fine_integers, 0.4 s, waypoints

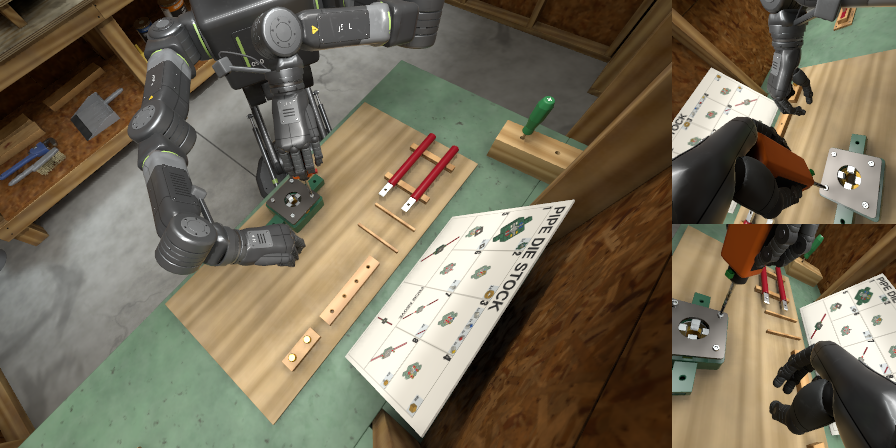R 672 -132 129, 0 0 -100, 1 100 0, 15, tips 15 32 124, 24 62 125, 6 62 125, -10 40 66, -22 39 59. L 530 -37 216, 1 0 -100, -97 24 -1, 36, tips 16 -22 124, 22 -73 126, 4 -73 125, -12 -69 121, -28 -68 109. Base. Camera 932 -42 742, -41 5 -91, 34 93 -10
67197,-13220,12927,-108,-31396,-3,1515,1499,3166,12422,2358,6176,12541,575,6187,12524,-957,4032,6566,-2156,3912,5907,53014,-3720,21612,-19287,24716,-49,3554,1584,-2214,12420,2208,-7258,12563,423,-7279,12542,-1230,-6896,12139,-2792,-6796,10940,0,0,0

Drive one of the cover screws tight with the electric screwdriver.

67122,-13217,12890,-108,-31390,-11,1508,1520,3146,12423,2356,6181,12540,573,6144,12525,-963,4035,6523,-2138,3907,5902,52970,-3674,20557,-19291,24738,42,2100,1874,-6204,10827,2069,-4827,11851,477,-5951,12115,-1199,-6394,12055,-2784,-6782,10938,5,-17,-2
